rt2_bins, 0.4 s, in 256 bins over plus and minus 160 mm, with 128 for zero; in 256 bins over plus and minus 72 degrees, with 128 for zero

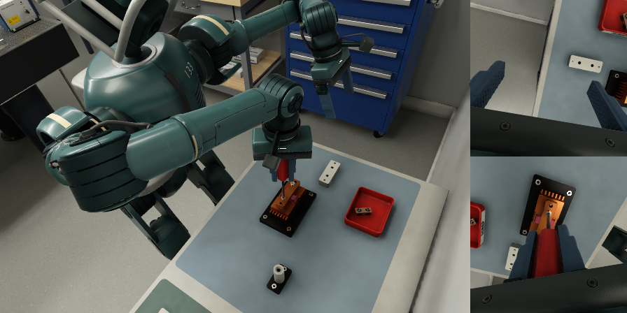R 390 12 161, 0 -1 -100, -84 -54 0, 24. L 400 276 176, 32 0 -95, 1 -100 0, 102. Base. Camera 622 -361 704, -48 49 -73, 80 58 -13

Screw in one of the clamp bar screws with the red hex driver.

0 128 128 133 128 128 120 255 128 128 128 128 128 128 18 128 128 128
